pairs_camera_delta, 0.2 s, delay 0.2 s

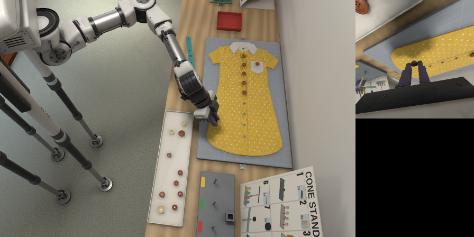R 148 9 1026, 47 57 68, 33 -82 46, 18. Base. Camera 984, 0 -48 -88

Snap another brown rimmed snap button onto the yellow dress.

position x=+78 y=-52 z=+39 rotation rx=-0.1 ry=-2.5 rz=-4.9 grip=-18 | base forward=+0 left=+0 turn_left=+0.0
